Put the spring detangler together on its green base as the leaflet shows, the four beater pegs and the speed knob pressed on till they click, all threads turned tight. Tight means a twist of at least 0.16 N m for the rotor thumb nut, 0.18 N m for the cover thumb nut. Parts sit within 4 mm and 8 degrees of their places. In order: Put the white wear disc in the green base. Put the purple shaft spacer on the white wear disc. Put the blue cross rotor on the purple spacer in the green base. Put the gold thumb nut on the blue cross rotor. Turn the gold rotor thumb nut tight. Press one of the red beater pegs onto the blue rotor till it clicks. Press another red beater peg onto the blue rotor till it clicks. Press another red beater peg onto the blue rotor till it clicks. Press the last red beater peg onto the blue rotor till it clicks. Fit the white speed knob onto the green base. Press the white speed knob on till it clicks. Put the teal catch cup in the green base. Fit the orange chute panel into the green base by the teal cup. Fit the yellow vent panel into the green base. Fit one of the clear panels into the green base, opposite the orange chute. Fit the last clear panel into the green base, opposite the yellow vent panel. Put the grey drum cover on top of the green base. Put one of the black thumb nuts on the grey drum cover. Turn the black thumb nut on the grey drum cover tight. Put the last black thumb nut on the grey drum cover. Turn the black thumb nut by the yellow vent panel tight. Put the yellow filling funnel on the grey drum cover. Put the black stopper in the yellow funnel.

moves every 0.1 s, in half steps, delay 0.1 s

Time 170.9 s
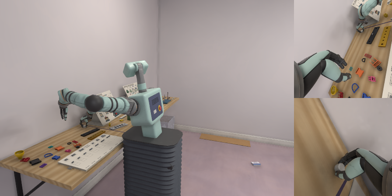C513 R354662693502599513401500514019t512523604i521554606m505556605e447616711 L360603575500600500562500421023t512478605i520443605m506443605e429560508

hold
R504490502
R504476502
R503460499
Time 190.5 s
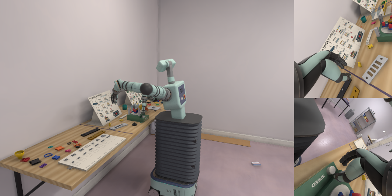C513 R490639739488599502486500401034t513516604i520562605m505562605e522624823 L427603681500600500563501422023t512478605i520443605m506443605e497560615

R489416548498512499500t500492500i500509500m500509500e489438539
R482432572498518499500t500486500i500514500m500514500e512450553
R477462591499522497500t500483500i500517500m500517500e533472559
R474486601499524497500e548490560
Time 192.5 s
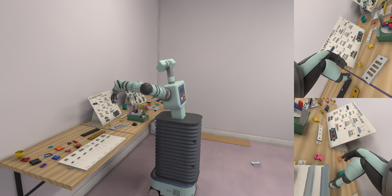C513 R454633831497600502409499459074t513496604i520582605m505582605e545611852 L427603681500600500563500422023t512478605i520443605m506443605e497560615

R448514537500538500500
R448514532500538500500
R450516529500538500500
R451514527500536500500
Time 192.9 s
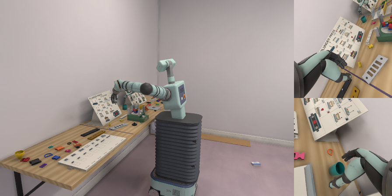C513 R443637840499600501401500487074t513496604i520582605m505582605e538611848 L427603681500600500563500422023t512478605i520443605m506443605e497560615

R454512520500532500500
R462510514500528500500
R471506508499522502500
R482504505501514503500
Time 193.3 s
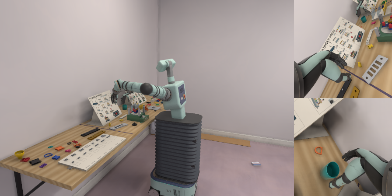C513 R433640845501600500400501510074t513496604i520582605m505582605e530609843 L427603681500600500563500422023t512478605i520443605m506443605e497560615

R493500501502506501500
hold
hold
hold
hold
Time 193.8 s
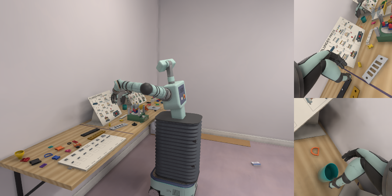C513 R431640845500600500401500514074t513496604i520582605m505582605e527609841 L427603681500600500563501422023t512478605i520443605m506443605e497560615

R504514500
R505534498499502502500
R505546498
R505548498
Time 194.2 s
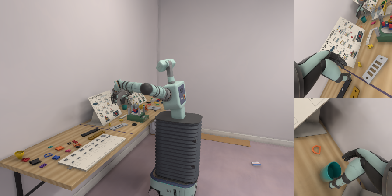C513 R432646844500600500401500515074t513496604i520582605m505582605e528611841 L427603681500600500563500422023t512478605i520443605m506443605e497560615

R504540500
R504528500
R504512500
hold
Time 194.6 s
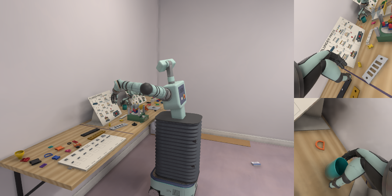C513 R432654845500600500401500515074t513496604i520582605m505582605e529615839 L427603681500600500563500422023t512478605i520443605m506443605e497560615

hold
Rt500505500i500495500m500495500
hold
Rt500505500i500495500m500495500
Rt500504500i500495500m500495500
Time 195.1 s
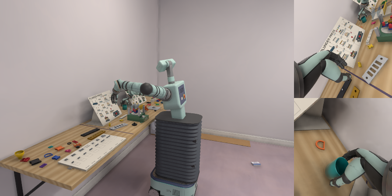C513 R432654845500600500401500515065t513500605i520578605m505578605e529615839 L427603681500600500563500422023t512478605i520443605m506443605e497560615

Rt500505500i500495500m500495500
Rt500505500i500495500m500495500
Rt500504500i500495500m500495500
Rt500504500i500495500m500495500
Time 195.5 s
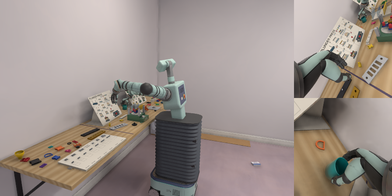C513 R432654845500600500401500515055t513505605i520572605m505573605e529615839 L427603681500600500563500422023t512478605i520443605m506443605e497560615

Rt500504500i500495500m500495500
Rt500499500i501500500m500495500
Rt500505500i500499500m500498500
Rt500511500i500496500m500497499
Rt501517499i499493500m500495499
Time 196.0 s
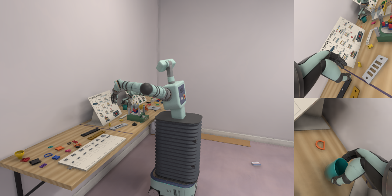C513 R432654844500600500401500515051t513506605i520570605m505569606e529615839 L427603681500600500563500422023t512478605i520443605m506443605e497560615

Rt500514499
Rt501514498i499492499m500492498
hold
hold
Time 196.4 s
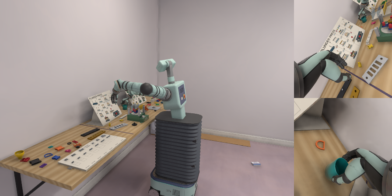C513 R432654845500600500401500515049t513508605i520569605m505569605e529615839 L427603681500600500563500422023t512478605i520443605m506443605e497560615

Rm500493499
hold
R503490499
R502480501
R502464501
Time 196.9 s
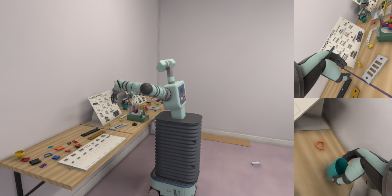C513 R432653844500600500401500515049t513507604i520568605m505569605e529615839 L427603681500600500563500422023t512478605i520443605m506443605e497560615

R503448499
R506438496
R508432493
R514434480
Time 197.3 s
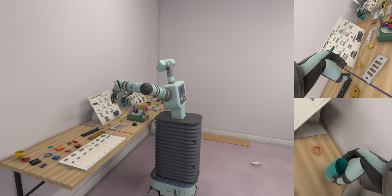C513 R432642844499600500401499515049t513507604i520568605m505569605e529611841 L427603681500600500563500422023t512478605i520443605m506443605e497560615

R523442467
R532450453
R537454443
R538458441
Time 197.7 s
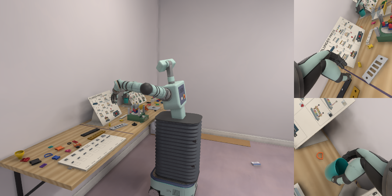C513 R438630836499600501401499515049t513507604i520568605m505569605e531608844 L427603681500600500563500422023t512478605i520443605m506443605e497560615

R535464448
R528472458
R520480470
R513486482499498497500
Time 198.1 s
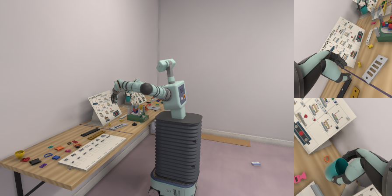C513 R444623825499600501401499515049t513507604i520568605m505569605e533606846 L427603681500600500563500422023t512478605i520443605m506443605e497560615

hold
R504496500498500499500
hold
hold
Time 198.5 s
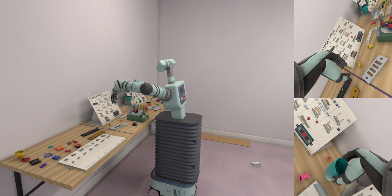C513 R445622824500600500401500514049t513507604i520568605m505569605e532606846 L427603681500600500563500422023t512478605i520443605m506443605e497560615

B496501500
B485505500
B471511499
B460515499
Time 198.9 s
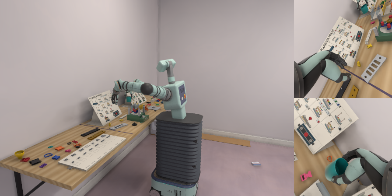C513 R447624822501600499401501514049t513507604i520568605m505569605e535606845 L430604679500600500563500422023t512478605i520443605m506443605e500560613

B453518499
B451518499
B456516499
B467512499
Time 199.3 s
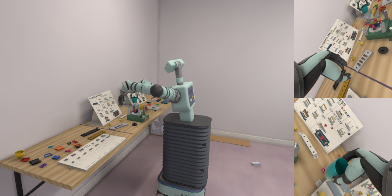C513 R465622805500600500401500515049t513507604i520568605m505569605e550605831 L447603662499600501562501422023t512478605i520443605m506443605e515560599

B481507499
R494506508
hold
hold
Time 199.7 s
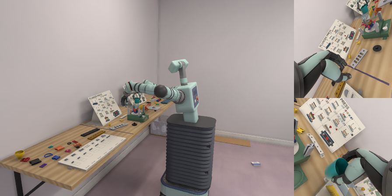C513 R470623801500600500401500515049t513507604i520568605m505569605e558606823 L452603659500600500562501422023t512478605i520443605m506443605e520560593

hold
hold
Rt500515499i500494500
hold
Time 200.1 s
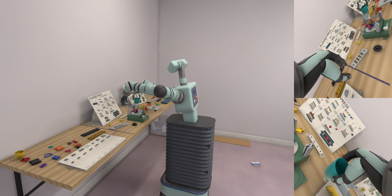C513 R470622801500600500401500515049t513507604i520568605m505569605e558606824 L452603659499600500562501422023t512478605i520443605m506443605e521560592

hold
hold
hold
R515504483
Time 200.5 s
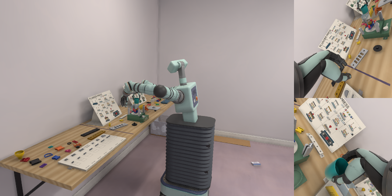C513 R470623802500600500401500515049t513508604i521569606m505569605e557606824 L451603659500600500562500422023t512478605i520443605m506443605e521560592

R526516461
R535528444
R543540432
R543556432500498500500
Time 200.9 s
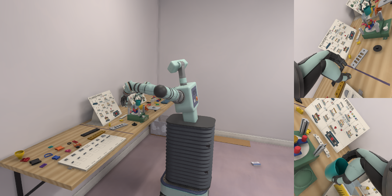C513 R475628792500600500401500515049t512508604i521569606m505569605e559609824 L452603659500600500562501422023t512478605i520443605m506443605e521560592

R536568442
R526572461
R516568481
R508552493
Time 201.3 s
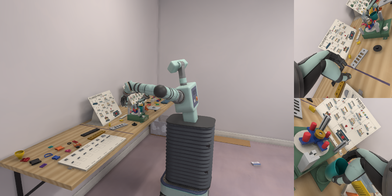C513 R482643781500600500401500514049t512508604i521569606m505569605e563618821 L452603659500600500562500422023t512478605i520443605m506443605e521560592

R504534497
R503516499
hold
hold
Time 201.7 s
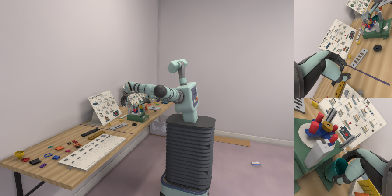C513 R482650780500600500401500514049t512508604i521569606m505569605e565623820 L452603659500600500562500422023t512478605i520443605m506443605e521560592

R502498501
R502502501t502514499i499493499
R501504498
R501504498
R503504499
